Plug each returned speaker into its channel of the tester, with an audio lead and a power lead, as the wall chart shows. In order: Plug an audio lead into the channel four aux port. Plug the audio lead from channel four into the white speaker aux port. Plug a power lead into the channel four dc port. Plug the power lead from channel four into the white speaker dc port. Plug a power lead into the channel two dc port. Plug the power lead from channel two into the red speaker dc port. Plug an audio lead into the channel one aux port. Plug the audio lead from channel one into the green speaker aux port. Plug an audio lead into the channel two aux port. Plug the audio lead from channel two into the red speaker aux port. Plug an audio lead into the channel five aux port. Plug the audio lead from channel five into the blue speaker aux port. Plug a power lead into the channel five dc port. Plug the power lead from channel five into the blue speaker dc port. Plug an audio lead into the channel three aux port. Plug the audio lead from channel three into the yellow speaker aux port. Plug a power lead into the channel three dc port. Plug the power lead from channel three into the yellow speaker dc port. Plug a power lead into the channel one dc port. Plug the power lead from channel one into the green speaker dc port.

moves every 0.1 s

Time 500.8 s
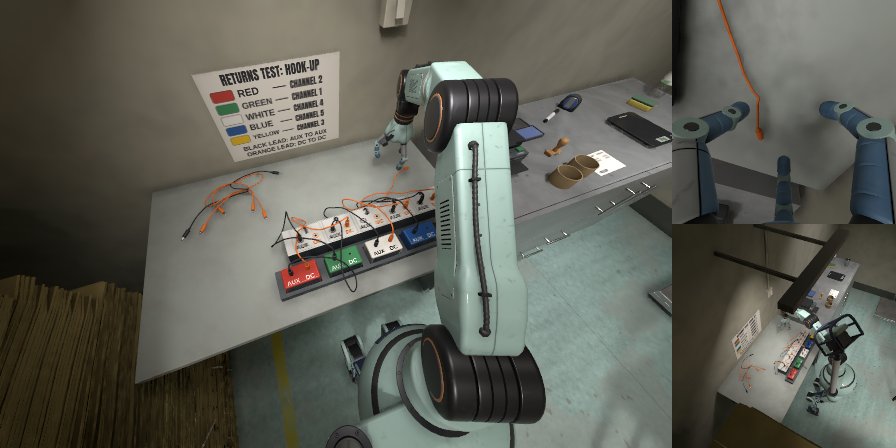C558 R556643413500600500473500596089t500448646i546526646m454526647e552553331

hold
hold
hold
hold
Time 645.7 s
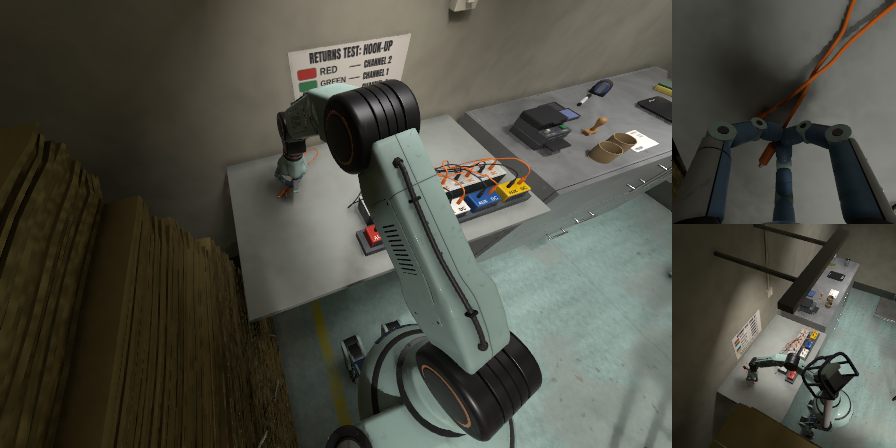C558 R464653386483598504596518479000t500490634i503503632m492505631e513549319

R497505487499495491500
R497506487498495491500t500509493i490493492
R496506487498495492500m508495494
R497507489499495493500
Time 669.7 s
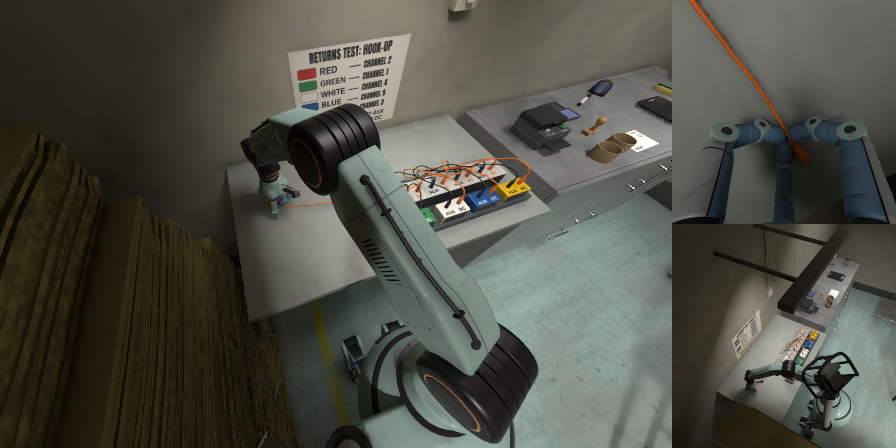C558 R453662372500600500414500450005t500493632i511507632m490505632e501555315

R500497499t500504500
R500493500t500505500
R500488500t500506495i492494494m508495494
R500485500t500511490i484489487m516490487
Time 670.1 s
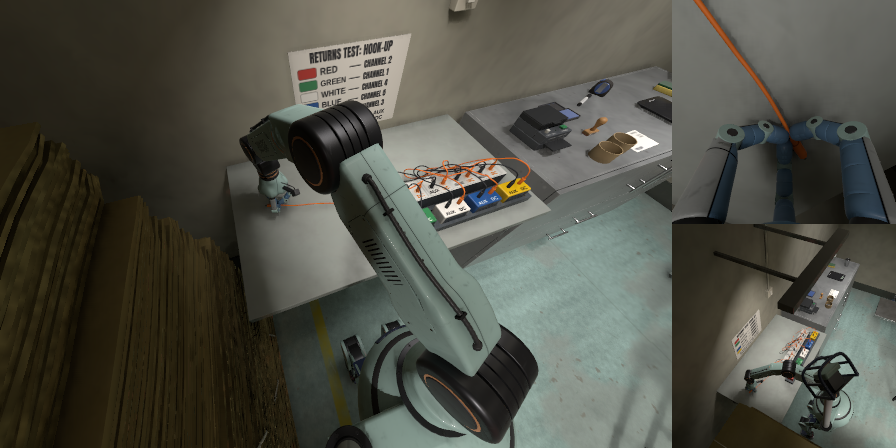C558 R453659371500600500414500450003t500498633i512508633m490506632e502553314

R500484500t500515485i478486480m521487480
R499483500t500512490i484489487m516490487
R499485500t500508494i489492492m511493492
R500491500t500507495i491494494m509494494
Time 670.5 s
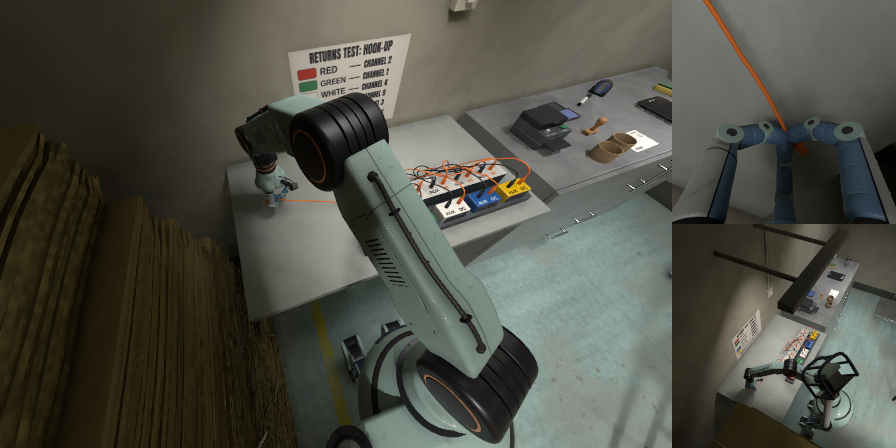C558 R453652371500600500414500450000t500498632i510507632m493505631e503550313

hold
Rt500508494i490493493m510494493
Ri490493492m510494492
R500499500t500510492i487492490m512492490
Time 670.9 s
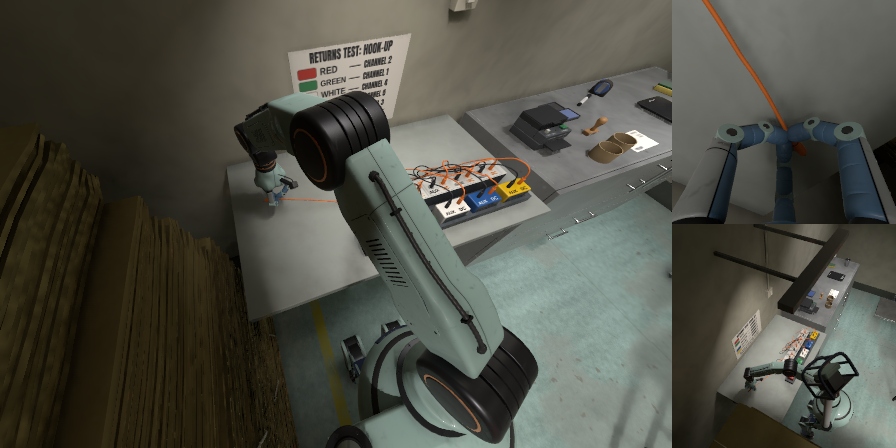C558 R453651371500600500414500450000t500497633i510507632m492505632e503550313

R502490500t500511491i485490488m514491488
R504480500499502501500t500512490i485490487m515491487
R505476499498506503500i484490487
R505475499498510505500t500514489i483489485m517490485
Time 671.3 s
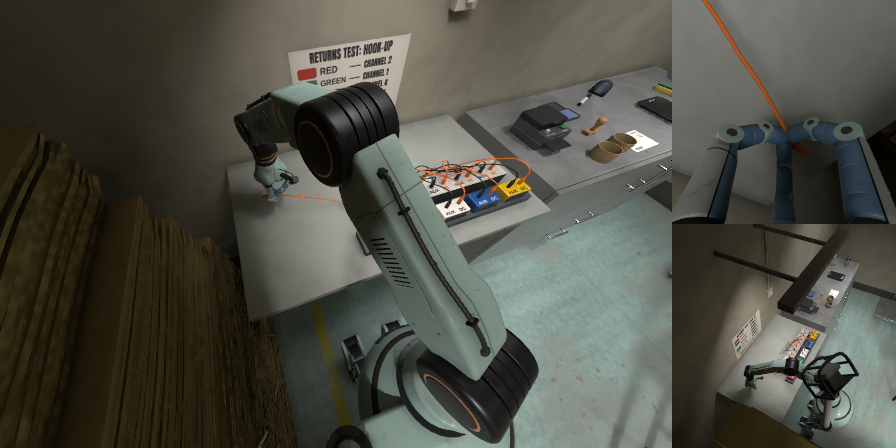C558 R455644371498600499412498453000t500497632i509506632m493505632e506546311

R505474500497513506500t500514488i482489484m517490484
R507471500497516507500m518489484
R508469500496516507500t500515487i481488483m518489483
R509468499496516508500m519489483
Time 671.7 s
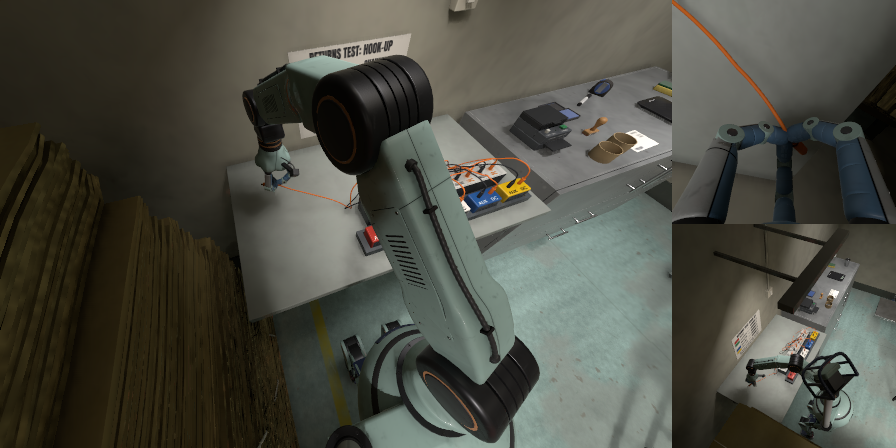C558 R457632371487599497404487474000t500498632i509506632m493505632e512538309

R511470499495517507500i481488482m519488482
R513472498495517507500t500516486i480488481m520488481
R515474499494516507500i480487481
R518475498494516506500t500516485i479487480m521487480
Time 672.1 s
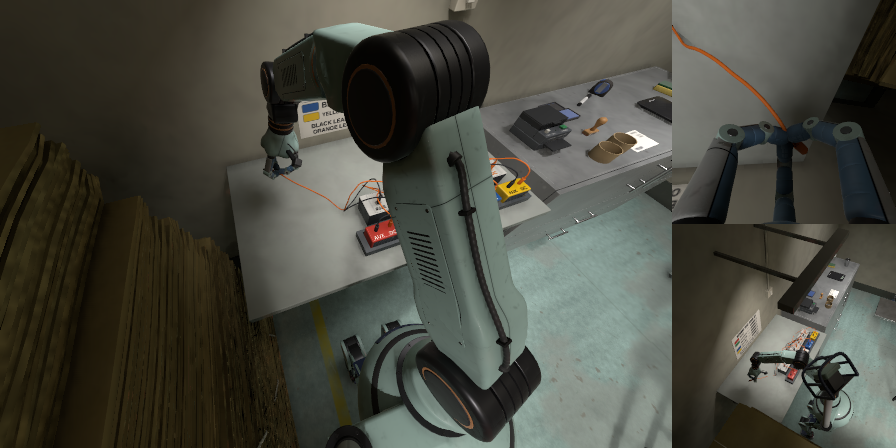C558 R462620370475597494403475500000t500498632i509506632m493505632e521530305

R521478498494516505500t500517485m521487479
R522481497494516505500i478487479
R523484497493517505500t500517484i478487478m522487478
R524486497492516505500t500518484i478486478
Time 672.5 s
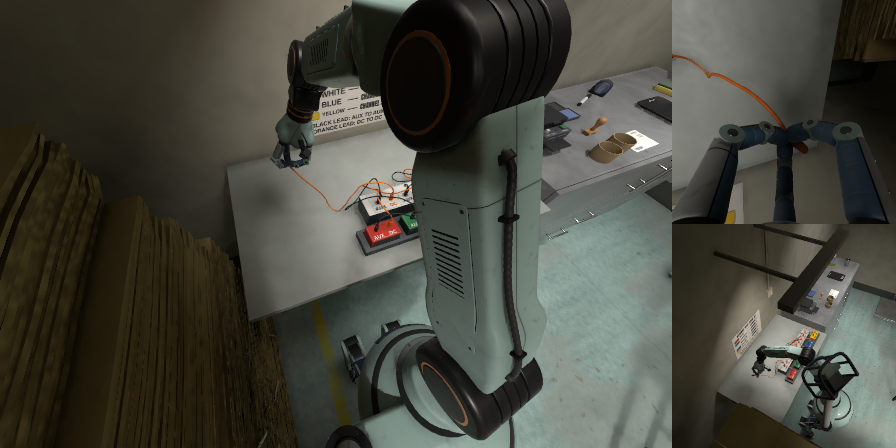C558 R471611369466594493409469526000t500498632i509506632m493505632e528524300

R525487497492516505500i477486477m523486477
R525489497493516504500t500519482i476485475m524485475
R525491496493516504500i476485474m524485474
R525491496492517504500t500519481
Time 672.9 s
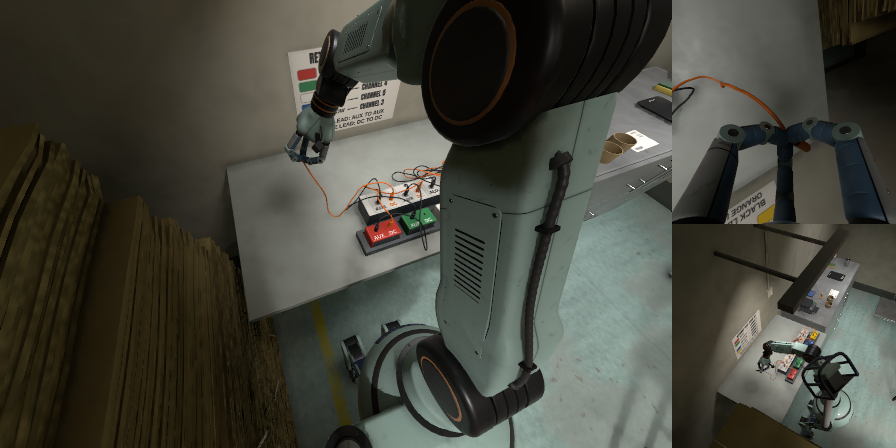C558 R482606367457590493420467550000t500499632i509506632m493505632e535519296

R526492497492517504500
R526494497492516504500
R525495496493516504500
R525495496493516505500t500517485i478487479m521486479
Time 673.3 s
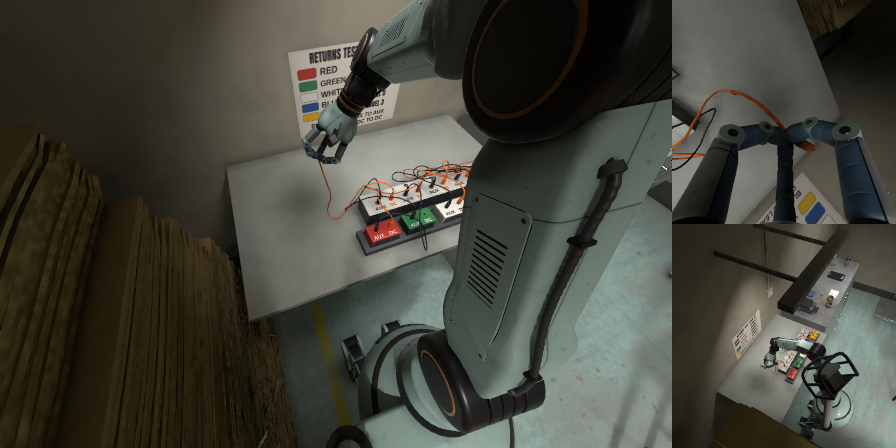C558 R491603366451587494435468570000t500499632i509505632m494506632e541516291

R525495496492516505500t500515488i481489483m518488483
R524497497492516504500t500515487i480489482m519487482
R524498497492516504500t500514488i482489483m518488483
R524498496492516504500t500511492i486492489m513491489
